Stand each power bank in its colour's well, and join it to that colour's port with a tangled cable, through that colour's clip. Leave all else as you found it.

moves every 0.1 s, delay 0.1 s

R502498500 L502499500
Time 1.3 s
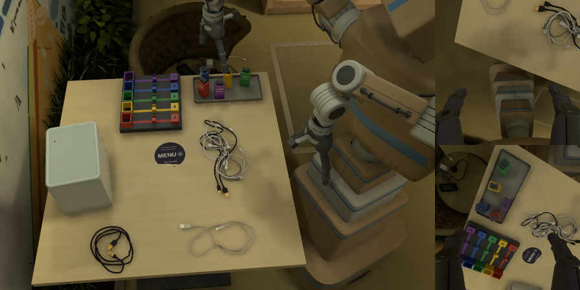C555 R497725489500600500547500412126t500426646i500574647e541649522 L561731394500600500453500588126t500575646i500426647e605650360

R502497500 L502497500
R501494499e500494496 L501494500e499497501
R501489499e502487496 L501489499e498493501
R502483500e502482496 L502485499e498488501
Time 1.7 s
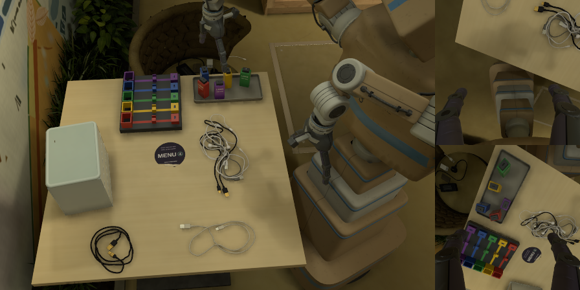C555 R497723489500600500547500412126t500426646i500574647e542648522 L561730394500600500453500588126t500575646i500426647e605649361

R502480500e502480497 L502481500e499484501
R502476500e502477496 L502477500e500481502
R502473500e503475494 L502474500e501479503
R501473500e503475494 L502474500e501479503
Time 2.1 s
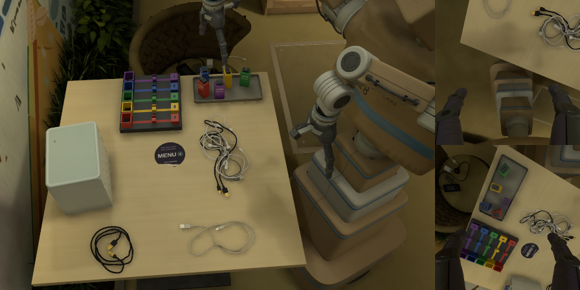C555 R497714489500600500547500412126t500426646i500574647e543638521 L561721394500600500453500588126t500575646i500426647e605642361

R502475499e502477495 L501475500e500480503
R502479499e500480497 L501479499e499482502
R501480500e500480497 L502480499e499482501
R501478500e500479497 L502479500e499481502
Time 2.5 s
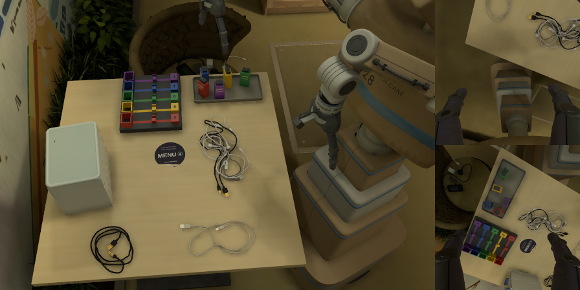C555 R497704489500600500547500412126t500426646i500574647e545628519 L561711394500600500453500588126t500575646i500426647e606633362

R502477499e500478497 L502477500e500480502
R502477499e500478497 L502477500e500480502
R502476500e500478496 L502477499e500480502
R502479500e500480497 L502480499e499482502
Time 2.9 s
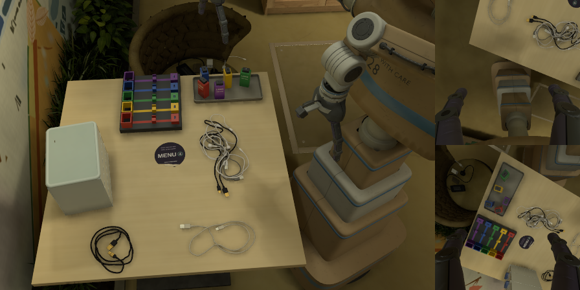C555 R497696489500600500547500412126t500426646i500574647e545618519 L561702394500600500453500588126t500575646i500426647e606623362

R502480500e499480497 L501480500e499482501
R502478499e499479497 L501479500e499481502
R501478499e499480497 L502478500e499481501
R501477500e499480497 L502477500e499481501
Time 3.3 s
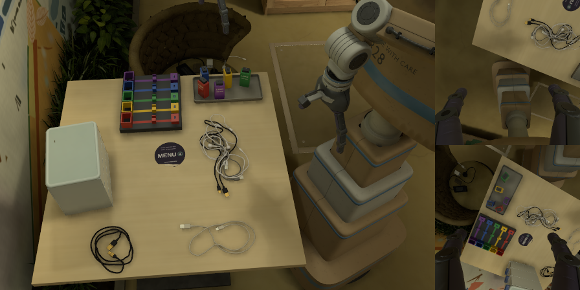C555 R497686489500600500547500412126t500426646i500574647e546608518 L561692394500600500453500588126t500575646i500426647e606615362

R502477500e499480498 L502478499e499481501
R502478500e498481498 L502479499e499481501
R502478499e498481498 L502478500e499481502
R502478499e498481497 L502478500e499481502
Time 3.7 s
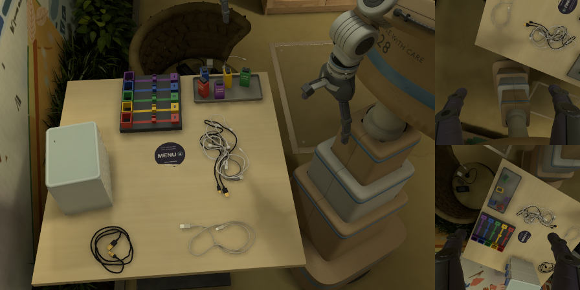C555 R497678489500600500547500412126t500426646i500574647e546599518 L561684394500600500453500588126t500575646i500426647e606606362

R502479500e498481497 L502480500e499482501
R502477500e498480497 L502478499e499481501
R502478499e498481498 L502479499e498481501
R502480499e497481498 L502481500e498482501
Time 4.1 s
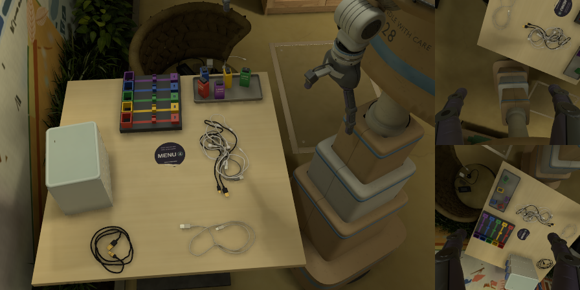C555 R497667489500600500547500412126t500426646i500574647e546590518 L561674394500600500453500588126t500575646i500426647e606597362

R502485500e496483499 L502485500e496485500
R502488500e497487499 L502488500e497489500
R502493500e498495498 L502493500e498495500
hold
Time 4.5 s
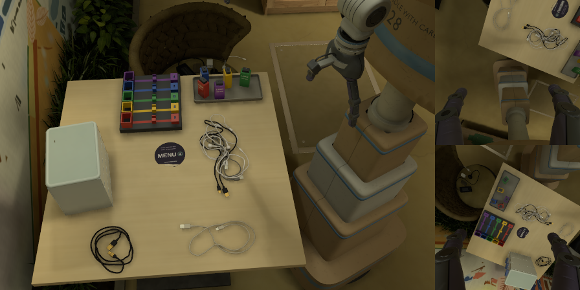C555 R497662489500600500547500412126t500426646i500574647e545583518 L561668394500600500453500588126t500575646i500426647e605590362

R502497499 L502498499
hold
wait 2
B500500502
R502498500 B502498510
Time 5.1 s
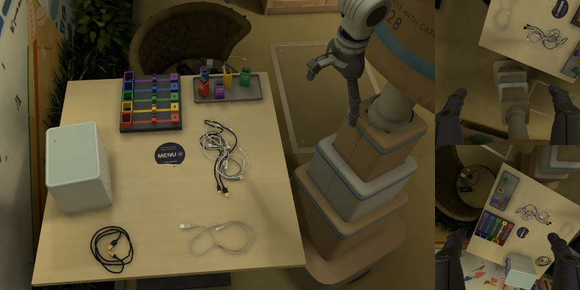C555 R497662489500600500547500412126t500426646i500574647e545582518 L561668394500600500453500588126t500575646i500426647e605590362

B505495521
B507493532
B509491542
B512490552
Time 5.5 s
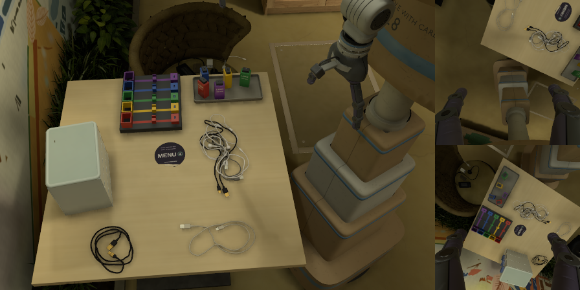C555 R492662482500600500552500415126t500426646i500574647e538582514 L562668391500600500447500585126t500575646i500426647e607590361

B514488561
B515487567
B516486572
B517485576
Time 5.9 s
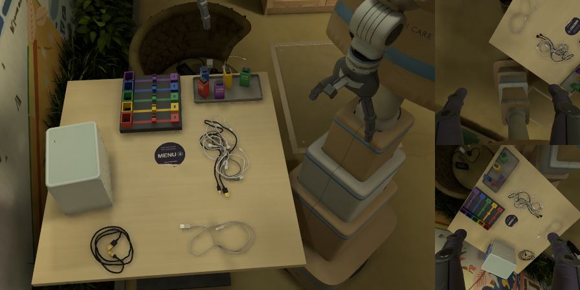C555 R480662457500600500567500426126t500426646i500574647e520582497 L564668380500600500433500574126t500575646i500426647e615590359

B518484577
B518484578
B517485575
B516487569
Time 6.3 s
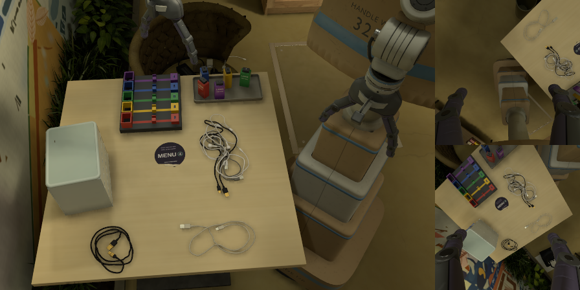C555 R470662423500600500582500443126t500426646i500574647e500582471 L571668368500600500417500557126t500575646i500426647e625590359

B515488563
B513488557
B510490548
B508492539
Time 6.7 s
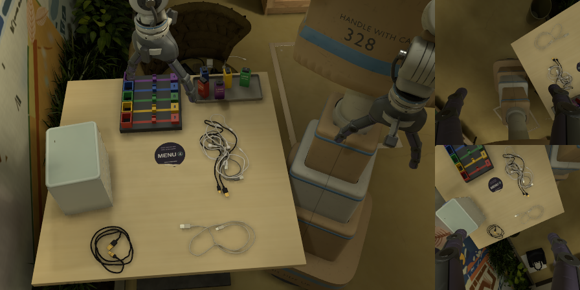C555 R469662393500600500592500460126t500426646i500574647e489582446 L578668358500600500408500540126t500575646i500426647e633590361

B506495527
B504497515
hold
hold
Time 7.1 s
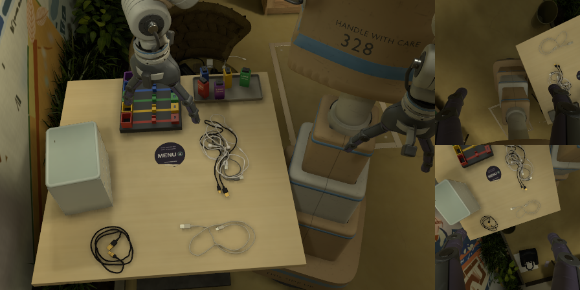C555 R471662380500600500595500469126t500426646i500574647e485582434 L582668355500600500405500531126t500575646i500426647e637590362

hold
hold
hold
R503505507500498500500t500503500i500497500
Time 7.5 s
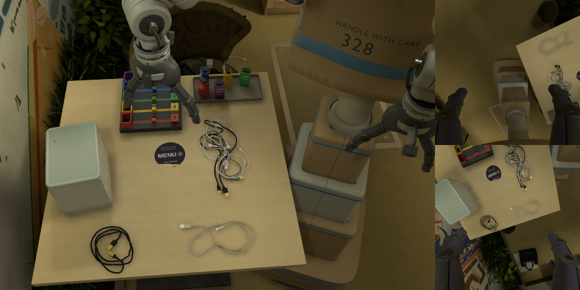C555 R471662380500600500595500469126t500426646i500574647e485582434 L582668355500600500405500531126t500575646i500426647e637590362

R504512515500496500500t500512500i500488500
R504521527500493500500
R505530536500491500500t500510499i500489499
R507535541500490500500t500507500i500490500
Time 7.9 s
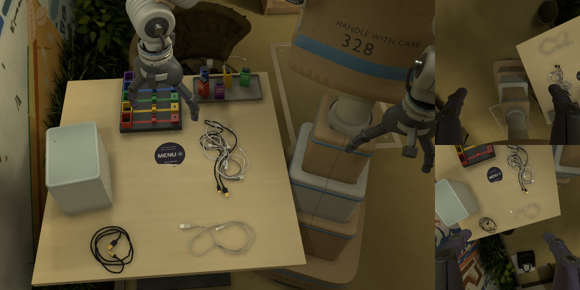C555 R472668386500600500597500475111t500436646i500564647e481584441 L582668355500600500405500531126t500575646i500426647e637590362

R507536542500489500500t500506500i500489500
R507537542500488500500t500505500i500488500
R507538543500488500500t500506500i500489500
R507538544500488500500t500507500i500489500
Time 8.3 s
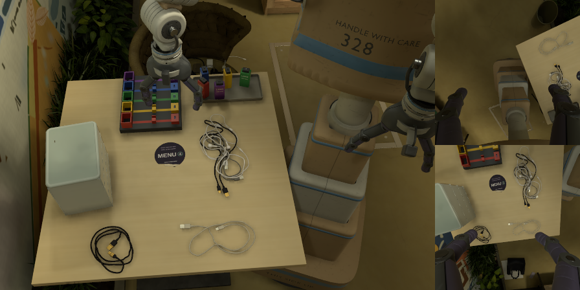C555 R474684404500600500600500491090t500444646i500551647e471594455 L582668355500600500405500531126t500575646i500426647e637590362

R507538544501488501500t500508500i500488500
R506538544501489501500t500508500i500488500e490530527
R507538544500489500500t500508500i500495500e496524529
R508538544500488500500t500508500i500495500e501514523
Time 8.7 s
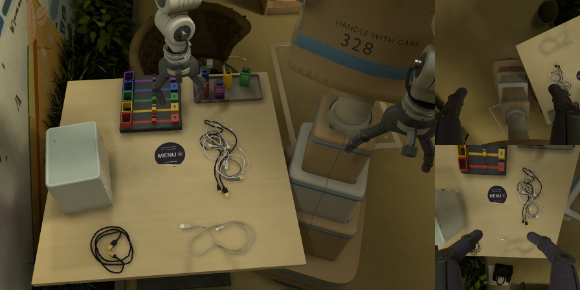C555 R477700420500600500600500507071t500452646i500539647e465608469 L582668355500600500405500531126t500575646i500426647e637590362

R508539545501488501500t500508500
R507539546501488500500t500503500i500493499
R507538546501489500500t500518496i500471491
R506536546500489500500t500505500i500499500
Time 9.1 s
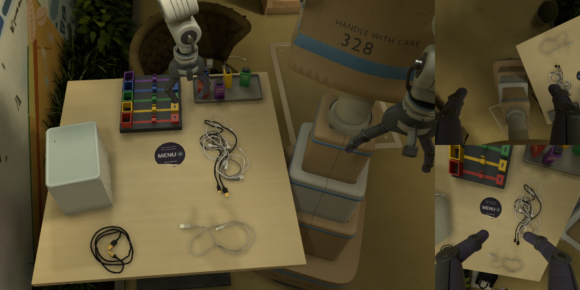C555 R480720440501600499596500527054t500462646i500532647e466612478 L583668355500600500405500531126t500575646i500426647e637590362

R507535548500488500500t500505499i500499500
R507531550500488501500t500496502i500515504
R508527552500488500500t500498501
R508525554500488500500i500506501
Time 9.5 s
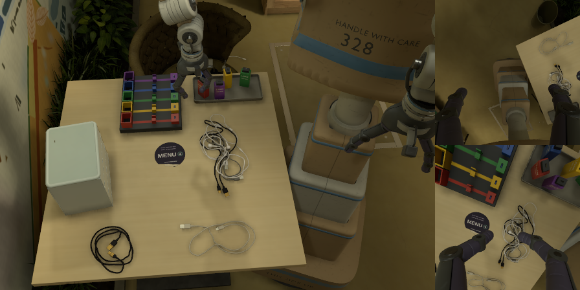C555 R483734458501600500591500541038t500470645i500524645e466615481 L582668355500600500405500531126t500575646i500426647e637590362

R508522553500489501500
R508521551500489501500
R507519546500490500500
R506514535500492500500
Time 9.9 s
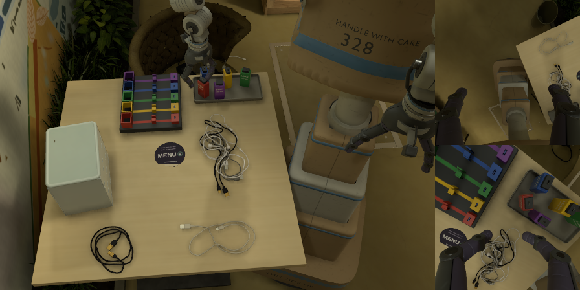C555 R487746483500600500581500558047t500468646i500532647e464624482 L582668355500600500405500531126t500575646i500426647e637590362

R504508522499495501500
R503504511
R502501503500499500500
R501499501
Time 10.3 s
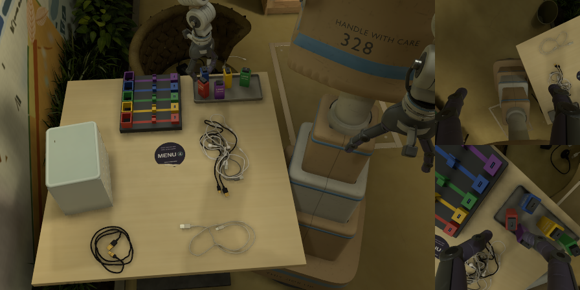C555 R488751494500600499576500565047t500468646i500532647e464632483 L582668355500600500405500531126t500575646i500426647e637590362

hold
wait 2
R502498500
R503497500
hold
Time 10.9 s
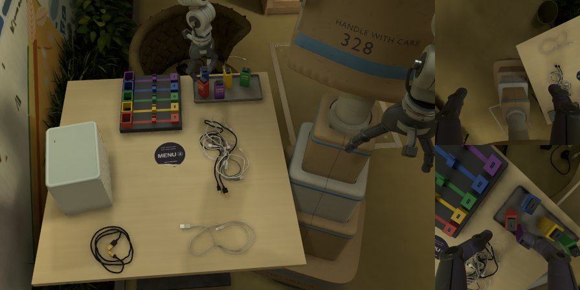C555 R488751494500600500576500565047t500468646i500532647e464632483 L582668355500600500405500531126t500575646i500426647e637590362

hold
R501499501
hold
R501502502t500505500i500495500
R501508505500499500500
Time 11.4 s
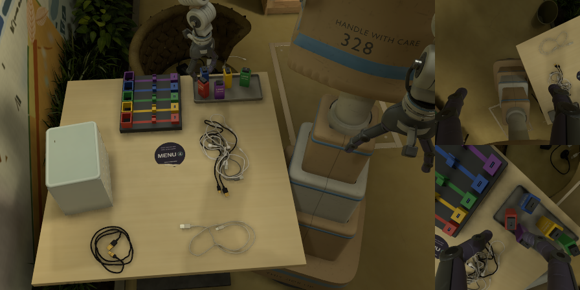C555 R489751494500600500576500565047t500468646i500532647e464632483 L582668355500600500405500531126t500575646i500426647e637590362

R501515506500498500500t500505500i500495500
R502521507t500505500i500495500
R502521506500499501500t500505500i500495500
R501518503t500505500i500495500
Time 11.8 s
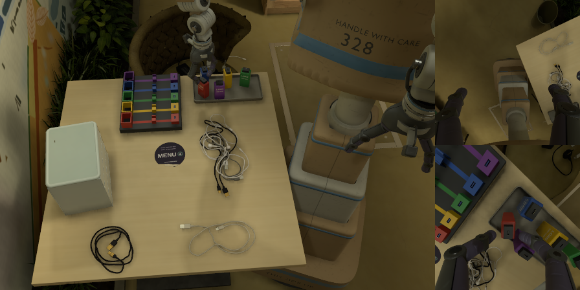C555 R489759497500600500574500567034t500475646i500525647e464639483 L582668355500600500405500531126t500575646i500426647e637590362

R501511501t500505500i500495500
R501504500t500505500i500495500
R501500500t500505500i500495500
Rt500501500i500499500
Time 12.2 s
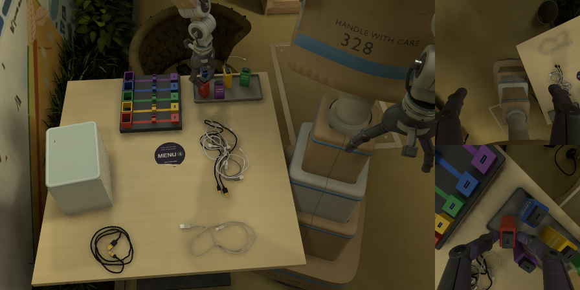C555 R489764497500600500574500567024t500480646i500520647e465645483 L582668355500600500405500531126t500575646i500426647e637590362

Rt500507497i500490496
Rt500513494i500481492
Rt500517493i500475489
Ri500476490
hold
R501496501
R501492501
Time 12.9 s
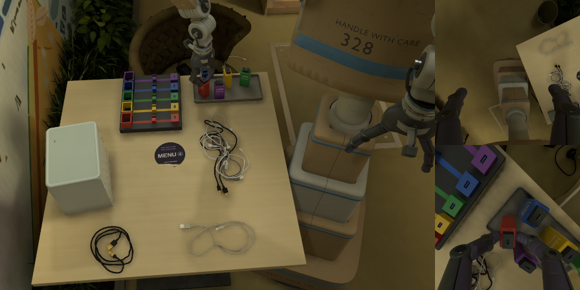C555 R489764497500600500574500567020t500482646i500519646e465645482 L582668355500600500405500531126t500575646i500426647e637590362

R500484500
R497476497500501500500
R488472492500504500500
R478473486500508500500
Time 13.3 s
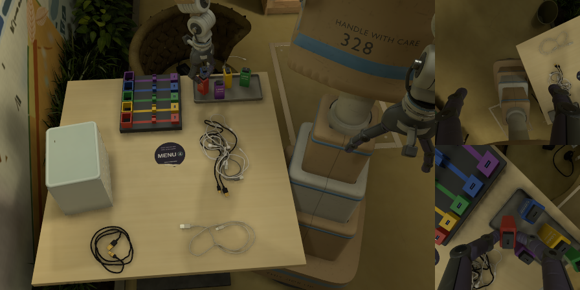C555 R488758496499600500574500567020t500482646i500519646e464639483 L582668355500600500405500531126t500575646i500426647e637590362

R469477481500511499500
R460481476500512499500
R456484474500514500500
R455486473500515500500
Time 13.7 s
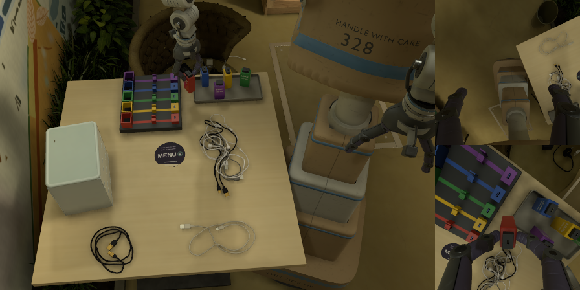C555 R474748488500600500583500555020t500482646i500519646e464623482 L582668355500600500405500531126t500575646i500426647e637590362

R456489473500514500500
R455492473500514500500
R455496472500514500500
R455499472500513501500
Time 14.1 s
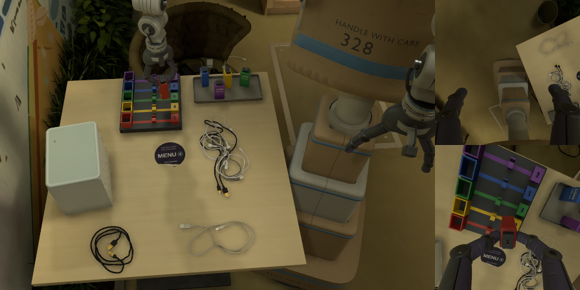C555 R453744477501600500594499535020t500482646i500519646e465618481 L582668355500600500405500531126t500575646i500426647e637590362

R455501473500514501500
R458503474500513501500
R466505479500510501500
R475508485500508501500
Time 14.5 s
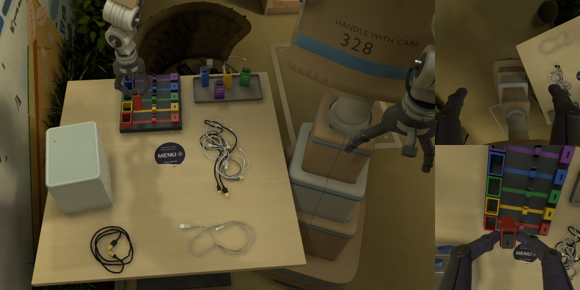C555 R435745466501600500598499518020t500482646i500519646e463628479 L582668355500600500405500531126t500575646i500426647e637590362

R486508492500505501500
R495508497
R500505500
R502501501
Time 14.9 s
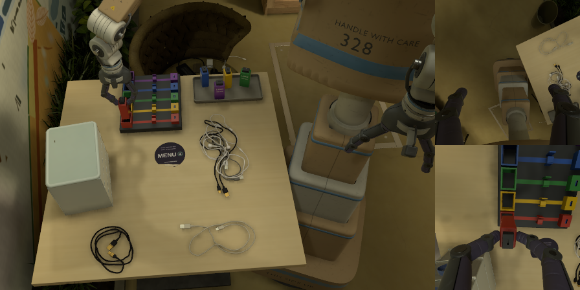C555 R425749460501600500600499507020t500482646i500519646e462638476 L582668355500600500405500531126t500575646i500426647e637590362

hold
hold
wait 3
R502497501
hold
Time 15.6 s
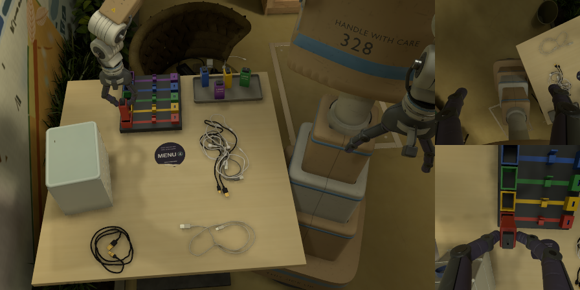C555 R425750460500600500600500507020t500482646i500519646e462639476 L582668355500600500405500531126t500575646i500426647e637590362

hold
hold
R501499501
R501501502500501499500
R501503502
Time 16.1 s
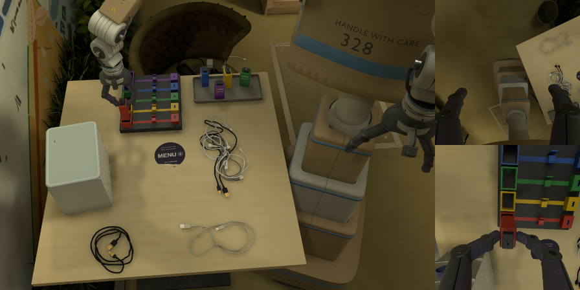C555 R425750461500600500600500507020t500482646i500519646e462639476 L582668355500600500405500531126t500575646i500426647e637590362

R501503501
R501503500
R502503500
R503504501
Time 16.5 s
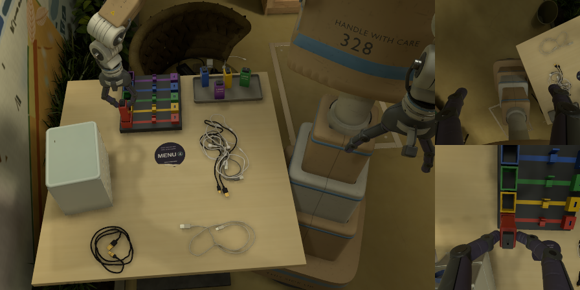C555 R425752461501600500600499507020t500482646i500519646e462642475 L582668355500600500405500531126t500575646i500426647e637590362

R502504501
R502503501
R502503501
R502503501
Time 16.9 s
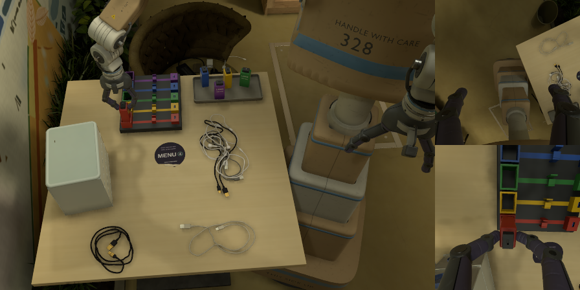C555 R425755461501600500600499506020t500482646i500519646e462644474 L582668355500600500405500531126t500575646i500426647e637590362

R502503501
R502504501
R502504501
R502503501
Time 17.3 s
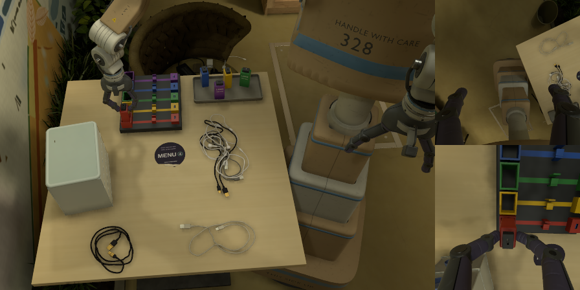C555 R425757461501600500600499507020t500482646i500519646e462646473 L582668355500600500405500531126t500575646i500426647e637590362

R502503501
R502503501
R502498501
hold
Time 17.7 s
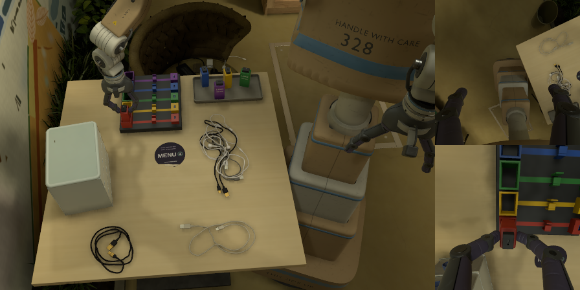C555 R425759461501600500600499507020t500482645i500519646e463648473 L583668355500600500405500531126t500575646i500426647e637590362

hold
hold
hold
hold
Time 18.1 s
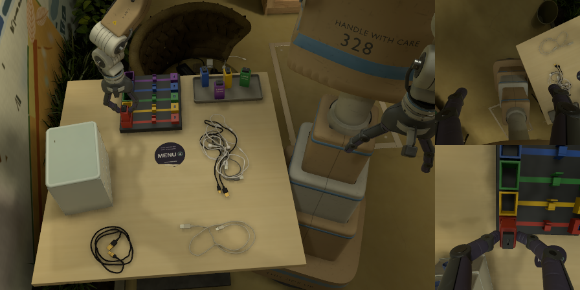C555 R425759461501600500600499507020t500482645i500519646e463648473 L582668355500600500405500531126t500575646i500426647e637590362

Rt500512495i500480492
R502498500t500505499i500492498
Rt500499500i500501500
Rt500497500i500503500
Rt500495500i500505500
Rt500487500i500513500
Ri500511500
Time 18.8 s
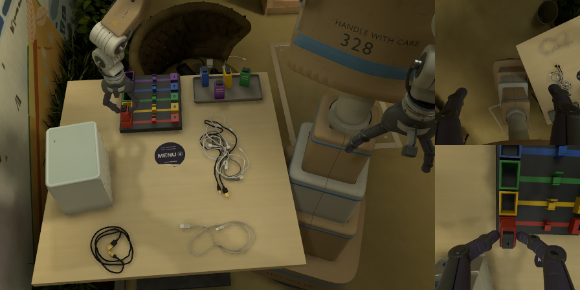C555 R425759461501600500600499507027t500479646i500522646e462648473 L582668355500600500405500531126t500575646i500426647e637590362

Ri500507500
hold
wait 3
R502497501
R502493501
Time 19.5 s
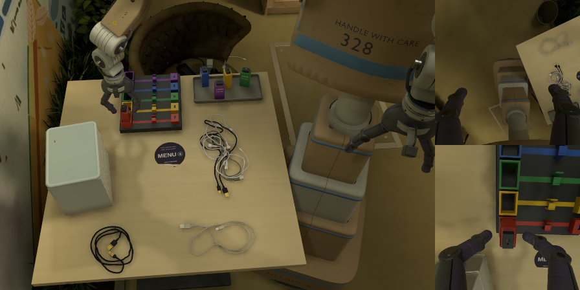C555 R425759461501600500600499507048t500467646i500532647e462648473 L582668355500600500405500531126t500575646i500426647e637590362

R502488501
R503479502
R506472504
R513471511500499500500
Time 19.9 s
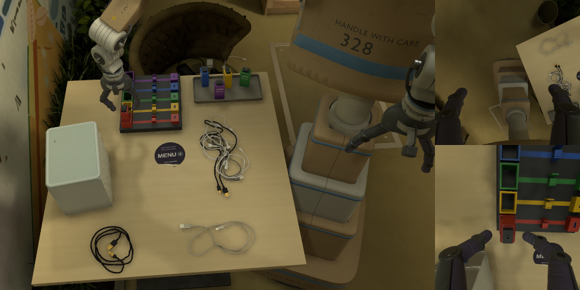C555 R425754461501600500600499507048t500467646i500532647e462643474 L582668355500600500405500531126t500575646i500426647e637590362

R522475518500498500500
R532482526500497500500
R540491532499496500500
R544495535499496500500
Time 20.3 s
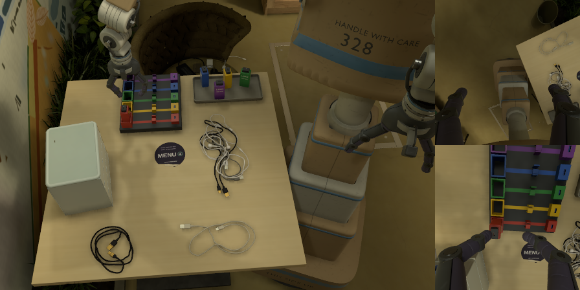C555 R434744468500600501600500509048t500467646i500532647e463626479 L582668355500600500405500531126t500575646i500426647e637590362

R545496536500496499500
R545496536500496499500
R544496535499496500500
R544498535499496500500
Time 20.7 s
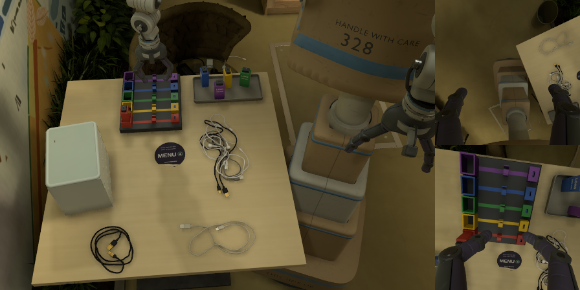C555 R453743482500600500599500515048t500467646i500532647e465617481 L582668355500600500405500531126t500575646i500426647e637590362

R543501534500496500500
R544507534500496500500
R542511533500495500500
R540514532500496500500
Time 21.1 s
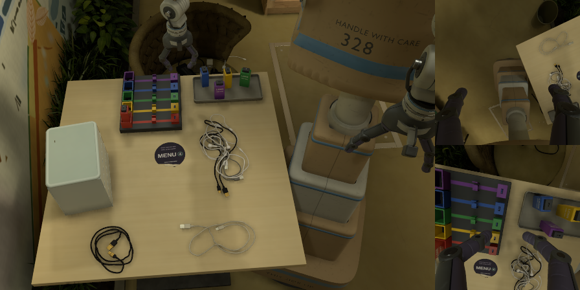C555 R472744496500600500598500521048t500467646i500532647e465620482 L582668355500600500405500531126t500575646i500426647e637590362

R536513528500497500500
R528510521499497500500
R519507515
R511503508500499501500
